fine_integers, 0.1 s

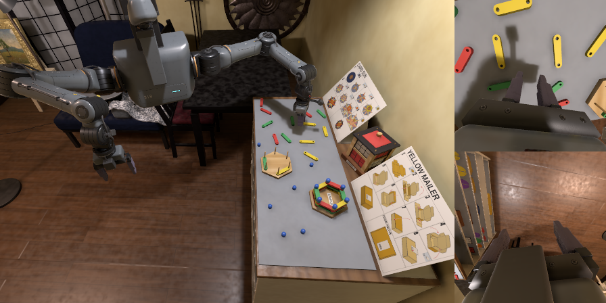R 463 -223 278, 0 0 -100, 0 -100 0, 94. L 242 693 89, 9 10 -99, 73 -68 0, 32. Base. Camera 1121 44 1011, -65 16 -75, 28 96 -4
46327,-22252,27782,-31410,11,-4,9400,24178,69336,8897,-28254,-12344,-1902,3176,0,0,0

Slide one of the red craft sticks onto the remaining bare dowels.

46319,-22261,27765,-31422,10,0,9400,20254,72732,8588,-29072,-10215,-2313,3175,10,7,-3
